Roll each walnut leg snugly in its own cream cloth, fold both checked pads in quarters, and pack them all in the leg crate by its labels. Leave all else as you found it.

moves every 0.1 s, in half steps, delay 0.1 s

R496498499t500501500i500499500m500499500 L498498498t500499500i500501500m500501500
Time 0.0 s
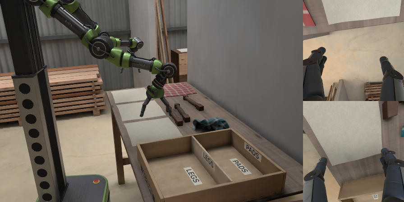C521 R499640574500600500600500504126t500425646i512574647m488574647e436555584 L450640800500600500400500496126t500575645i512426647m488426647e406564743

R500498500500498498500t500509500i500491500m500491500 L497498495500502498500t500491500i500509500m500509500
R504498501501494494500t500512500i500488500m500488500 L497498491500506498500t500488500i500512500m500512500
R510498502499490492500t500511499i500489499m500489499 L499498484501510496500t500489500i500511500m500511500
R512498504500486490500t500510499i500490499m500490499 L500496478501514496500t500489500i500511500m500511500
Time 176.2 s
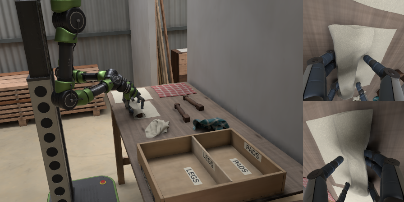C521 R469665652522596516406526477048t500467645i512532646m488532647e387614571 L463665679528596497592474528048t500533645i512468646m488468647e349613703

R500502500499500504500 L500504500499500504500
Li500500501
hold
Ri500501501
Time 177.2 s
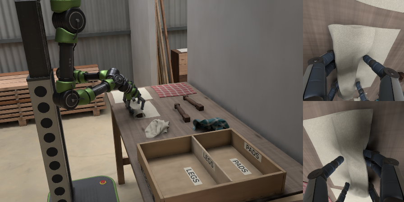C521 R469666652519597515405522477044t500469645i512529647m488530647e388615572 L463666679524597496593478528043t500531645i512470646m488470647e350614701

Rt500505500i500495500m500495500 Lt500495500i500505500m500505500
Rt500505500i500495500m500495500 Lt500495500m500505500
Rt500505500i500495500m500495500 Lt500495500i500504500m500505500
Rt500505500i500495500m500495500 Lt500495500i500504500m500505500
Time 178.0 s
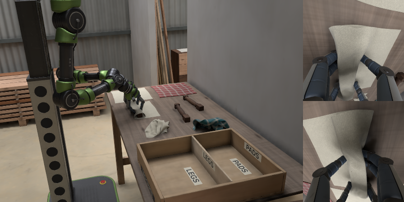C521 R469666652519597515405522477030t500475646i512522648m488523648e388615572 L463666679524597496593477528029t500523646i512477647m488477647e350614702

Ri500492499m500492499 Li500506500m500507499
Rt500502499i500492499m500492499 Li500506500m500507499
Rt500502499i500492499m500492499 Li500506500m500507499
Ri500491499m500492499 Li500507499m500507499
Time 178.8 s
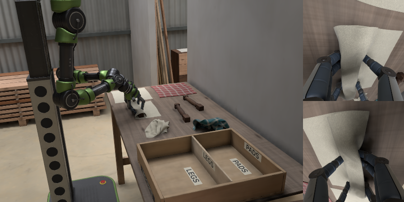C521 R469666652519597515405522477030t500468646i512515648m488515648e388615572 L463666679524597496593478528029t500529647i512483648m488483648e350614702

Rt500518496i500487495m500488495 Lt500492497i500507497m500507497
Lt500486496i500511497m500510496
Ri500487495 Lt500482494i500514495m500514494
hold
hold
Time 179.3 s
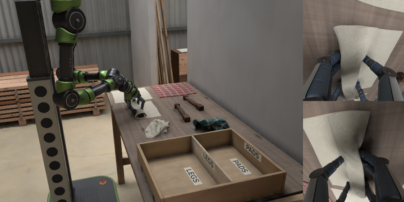C521 R469666652519597515405522477028t500470646i512515648m488515647e388615572 L463666679524597496593478528027t500528646i512484647m488484648e350614702

Lm500513495
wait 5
L498498499
hold
hold
R500500500501500503500 L498496499499500502500
R500498500500500506500 L500494500500500506500
R503496499497500512500 L502494501497502512500
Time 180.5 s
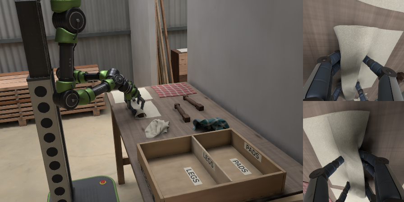C521 R469666652518597515405522477028t500470646i512515648m488515647e388615572 L463666679524597496593478528027t500528646i512484647m488484648e350614702

R504496500495498517500 L504492501495502517500
R506494500492498525500 L506492502492502525500
R506492502491496529500 L506490502493502529500
R506492502491496533500 L506492502491504533500
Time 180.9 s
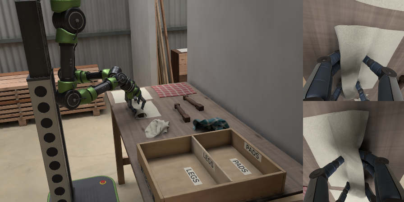C521 R470665652509599513404512476028t500470646i512515648m488515647e390615576 L463665679515599494595487528026t500528646i512484647m488484648e354615699

R506494500491496533500 L507492503491504533500
R508494501491496533500 L507490503491504533500
R508494501491496533500 L508490501491504533500
R506494502490496535500 L508492501491504533500
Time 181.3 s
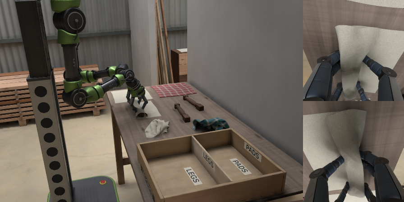C521 R471664652491599508404493474027t500471646i512515648m488515647e396617584 L464664680496599489596507526026t500527646i512484647m488484648e364616696

R507494503490496535500 L508492501491504533500
R507496503490496535500 L507492503491504533500
R507496503491496533500 L509494504491504533500
R507496503491496533500 L510494502491504533500
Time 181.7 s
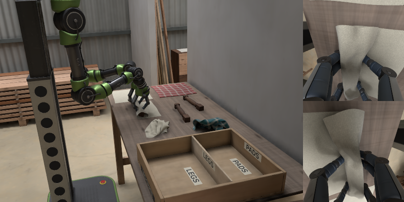C521 R472663652471596502408473473027t500471646i512515648m488515647e405617592 L465663680477596484593527523026t500527645i512484647m488484648e376617694

R508498501491496533500 L510496502491506533500
R508498501491494533500 L510496502489504532500
R508500501491494533500 L510496502489504532500
R506500502493496529500 L507496503491504529500
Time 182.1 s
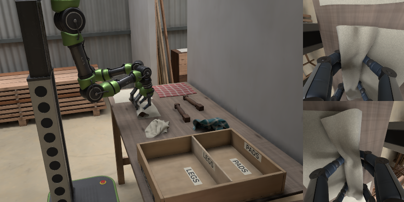C521 R473663653453588497415454473027t500471646i512515648m488515647e415615599 L466663680458589480587545519026t500527645i512484647m488484647e388615694

R506500502494496526500 L506496502492504525500
R504500501496498520500 L504498501494504519500
R500500500497498514500t500515496 L504496500497502514500
R498500499499498508500
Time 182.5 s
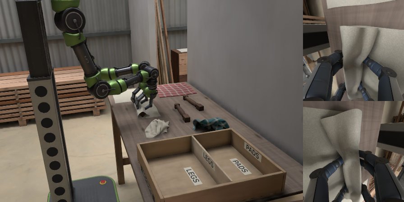C521 R474662653440580492424440474027t500471646i512515648m488515647e423613604 L467663681445580476579559515026t500527646i512484647m488485647e398613694

R498500499499498504500 L500498500499500504500
hold
hold
hold
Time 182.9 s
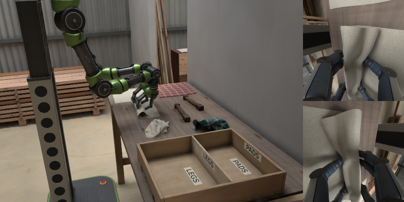C521 R474662653437577491427437474027t500471646i512515648m488514647e425612605 L468663681442577476577562515026t500527646i512484647m488485647e400613694

R500500500t500514496i500489495m500491496 L500498500t500485496i500511496m500510496
R502498501t500509498i500498497m500499498 L504496501t500491498i500502498m500501498
R506498502t500503500i500508499m500509500 L506496502t500498499i500493499m500492499
R508496501t500501500i500511499m500512500 L508496501t500501500i500490499m500489500
R510496502t500499500i500510499m500512500 L510496502i500491499m500489500
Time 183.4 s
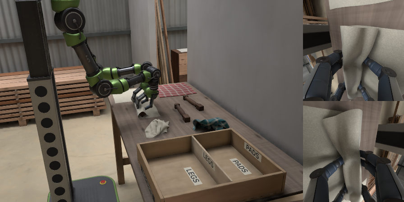C521 R475662653437577491427437474028t500473645i512518647m488517646e425612605 L468662681442577476577563515028t500526645i512481647m488482647e401612694

R510496502i500506500m500506500 L510496502i500494500m500494500
R511498504i500502500 L510496502i500498500
R509498504 L509498504
R508498501 L507498503
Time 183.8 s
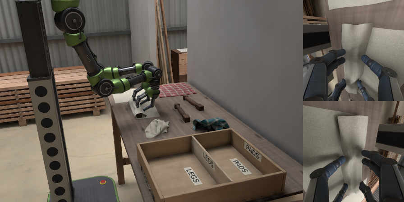C521 R477662654437577491427437474038t500472645i512527646m488527647e427611606 L470662681442577476577562515038t500528645i512473646m488473647e403612694

R506498500 L506498502
hold
hold
hold
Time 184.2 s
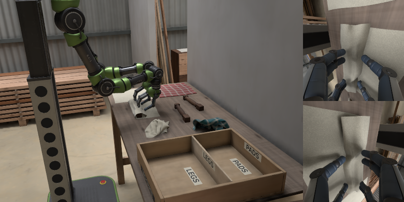C521 R478662654437577491427437474038t500472645i512527646m488527647e428611607 L472662682442577476577563515038t500528645i512473646m488473647e404611694

hold
hold
hold
R497498501
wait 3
R496496499501500496500t500497500i500503500m500503500 L498498499501500496500t500503500i500497500m500497500
R494496498503500493500 L496498499503500493500
R492496499503502486500 L493498497503500486500
